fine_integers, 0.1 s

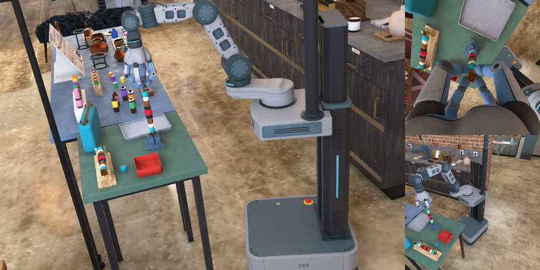R 606 45 287, 0 0 -100, -100 3 0, 21, tips 0 -21 157, 20 0 157, 0 19 157, -20 0 158. Base. Camera 173 1872 1013, 10 -87 -47, -99 -5 -12
60570,4548,28681,21879,-22496,-25,2070,0,-2063,15685,1957,0,15728,0,1907,15714,-1988,0,15752,0,0,0

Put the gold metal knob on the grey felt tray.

62150,2614,30072,18866,-25079,-32,572,0,-1617,15487,1045,100,15324,100,1003,15311,-1065,100,15340,13,0,-1
